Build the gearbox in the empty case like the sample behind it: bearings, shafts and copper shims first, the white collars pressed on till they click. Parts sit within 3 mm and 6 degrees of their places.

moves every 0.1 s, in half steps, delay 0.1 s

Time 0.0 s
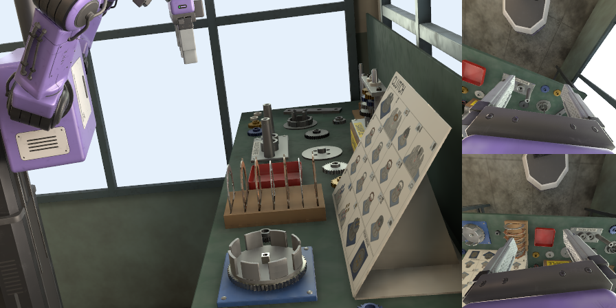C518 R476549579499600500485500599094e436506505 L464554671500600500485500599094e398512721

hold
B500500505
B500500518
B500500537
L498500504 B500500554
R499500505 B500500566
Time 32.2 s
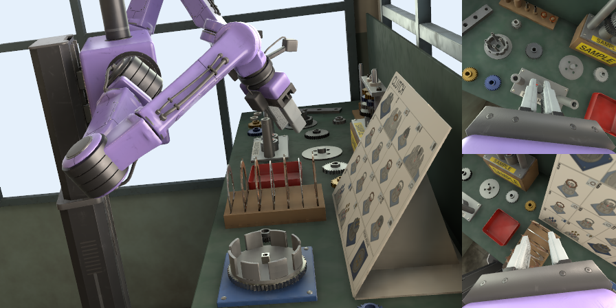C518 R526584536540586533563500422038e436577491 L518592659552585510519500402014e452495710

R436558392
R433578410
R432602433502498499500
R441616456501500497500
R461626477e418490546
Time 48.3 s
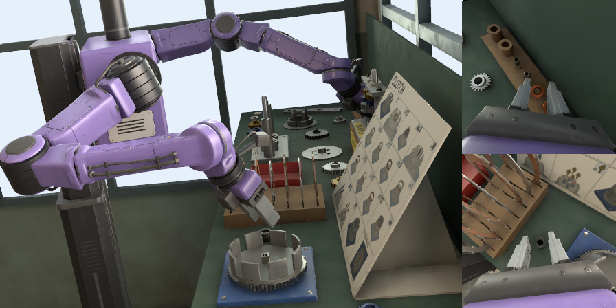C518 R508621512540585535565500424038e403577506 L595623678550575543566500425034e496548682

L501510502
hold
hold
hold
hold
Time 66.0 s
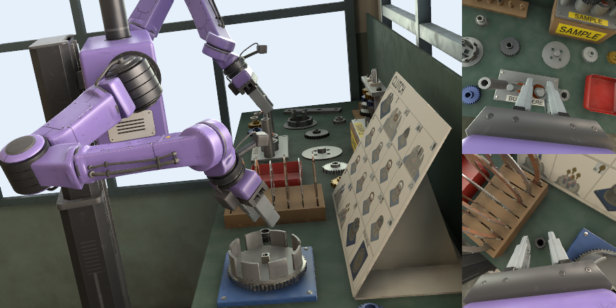C518 R508621512540585535565500424038e403577506 L519602646553585496492500400026e462500707

L498600501e567546465
L498578501
L498552501
hold
hold
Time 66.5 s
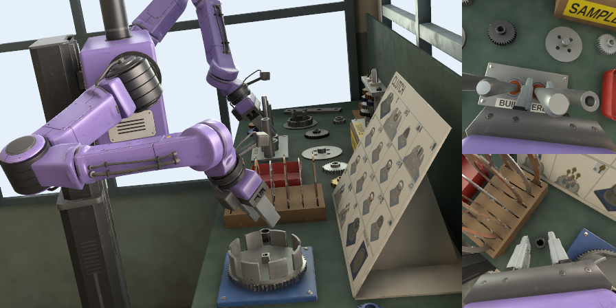C518 R508621512540585535565500424038e403577506 L519619646553585496492500400026e474508701

hold
hold
L500500500500500500512
L500498500
hold
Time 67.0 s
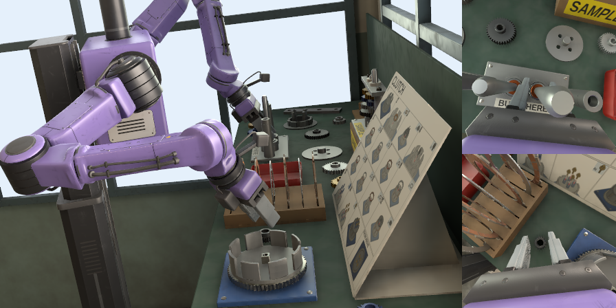C518 R508621512540585535565500424038e403577506 L519620646553585496492500400038e475509701

L500490500
L499464498500504500500
L499430498500508500500
L499396498501520502500
L498374497500530504500
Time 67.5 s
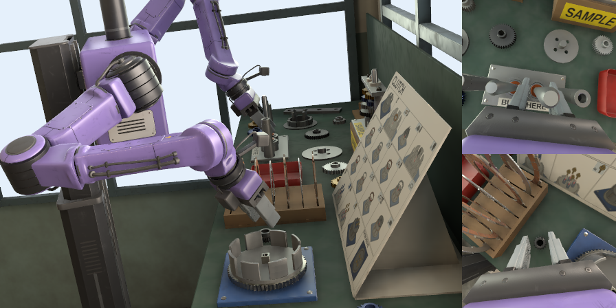C518 R508621512540585535565500424038e403577506 L519613646553585495490500401038e472506702

L497364495501540506500
L503364494501544506500
L524380493501544506500
L551406493501544506500
L579464493501544506500
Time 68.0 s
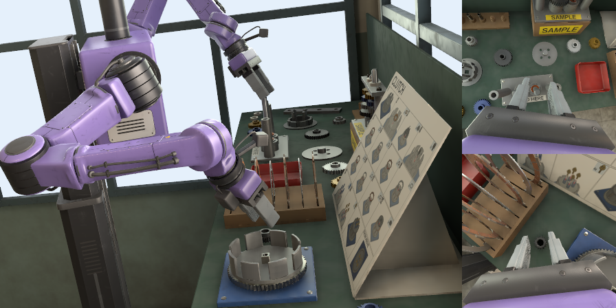C518 R508621512540585535565500424038e403577506 L520587645547587482464500407038e454500715

L599520495503546505500
L607564504503544505500
L604584515502544503500
L593592536504544502500
L578596554504544502500
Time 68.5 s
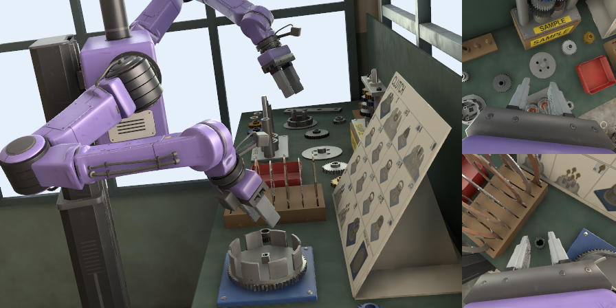C518 R508621512540585535565500424038e403577506 L539593645535589471437499422038e466512720

L561594575504544502500
L549592590504544502500
L537588599505544501500
L529582599505540501500
L520574581505534501500
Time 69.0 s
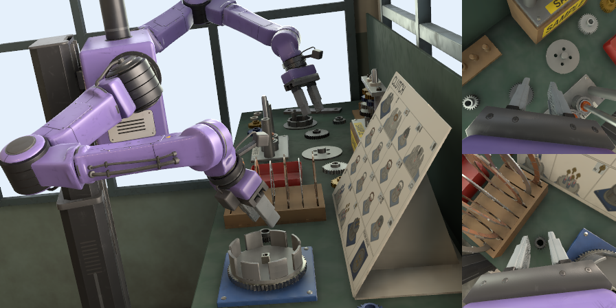C518 R508621512540585535565500424038e403577506 L551611661523591464417500445038e474530726

L513560557503524501500
L507540531
hold
hold
hold
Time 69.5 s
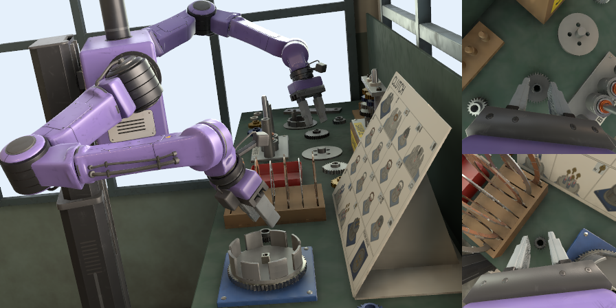C518 R508621512540585535565500424038e403577506 L553621670518591463410500456038e476540729

L500500500
hold
L502506499
L503514501
L503522501
L501528502
L500528500
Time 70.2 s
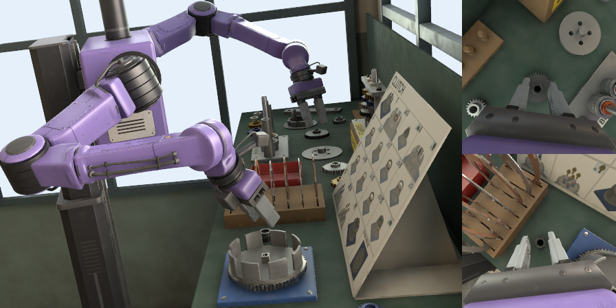C518 R508621512540585535565500424038e403577506 L553623670518591463410500456038e476540729

L500522500
L500514500
hold
hold
hold
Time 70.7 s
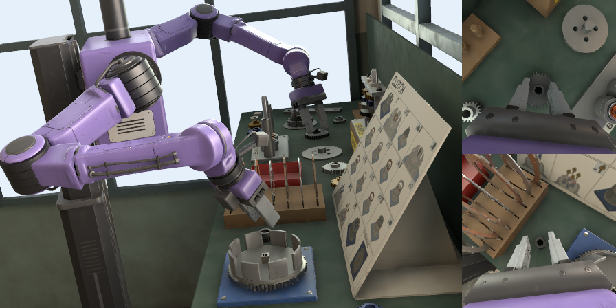C518 R508621512540585535565500424038e403577506 L553627670518591463410500456038e477543729

hold
L500500500500502500462
hold
hold
hold
L500482500
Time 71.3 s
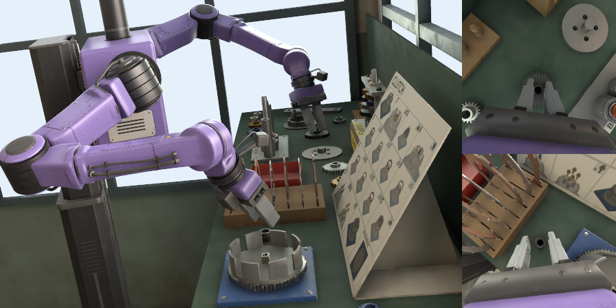C518 R508621512540585535565500424038e403577506 L553627670517591463410500457023e477543729

L500448500500498500500e491470501
L499410498e480452505
L494380497e473438505
L482368492
L462370483
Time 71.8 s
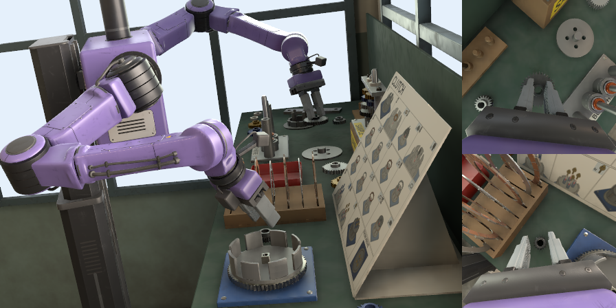C518 R508621512540585535565500424038e403577506 L553614670518591463410500456023e475537729

L438382474
L416402464
L398418458
L389428454
L386438453
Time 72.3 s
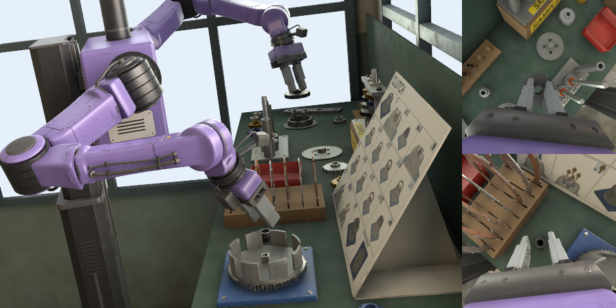C518 R508621512540585535565500424038e403577506 L539592664518591463410500456023e464525733

L385450452
L401476459
L432508471e476490507
L463526485
L487526494
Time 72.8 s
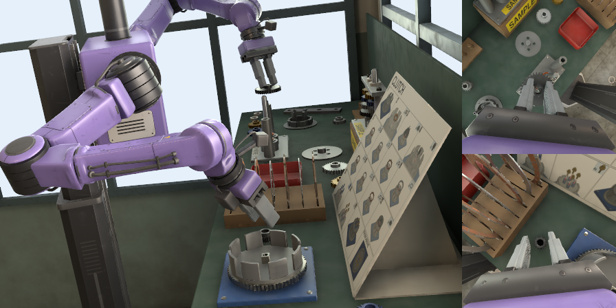C518 R508621512540585535565500424038e403577506 L520587656518591463410500456023e454520737

hold
hold
hold
hold
R501508502 L495500503
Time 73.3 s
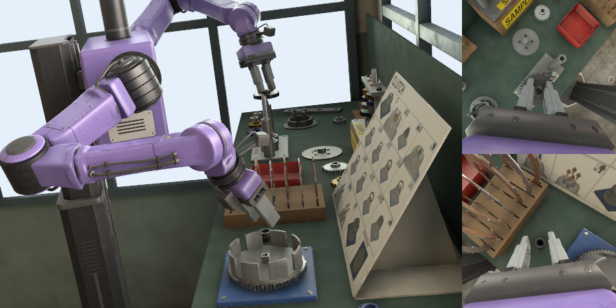C518 R508621512540585535565500424038e403577506 L519589656518591463410500456023e454520737

R502518503e501492497 L492502507
R502526503e501486495 L492504507
R499528503e500480493 L494506506
R500524500e500482493 L497512502
R500518500e501486495 L498518501
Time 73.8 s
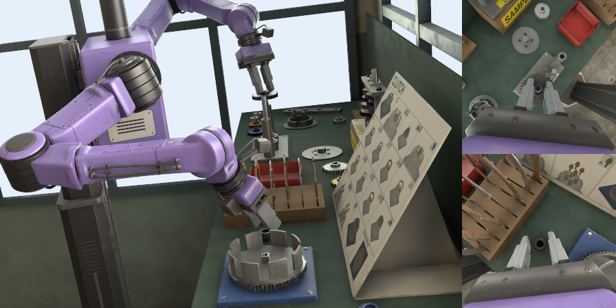C518 R508625512540585535565500424038e403576505 L518590657518591463410500456023e453521738

Re502492496 L500524500
L500534500
L500556500
R500500500 L498582501
L500600500
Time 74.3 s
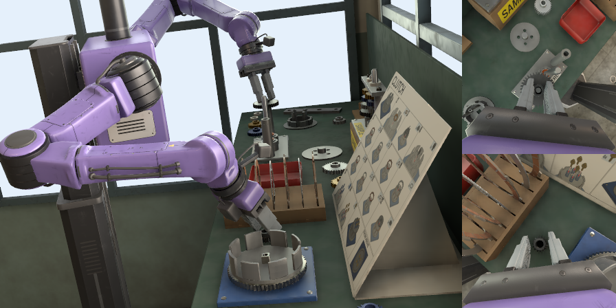C518 R509626512540585535565500424038e403574504 L518598657518591463410500456023e455523737

L498604501
L500582500
L498554501
L498530501
L498520501
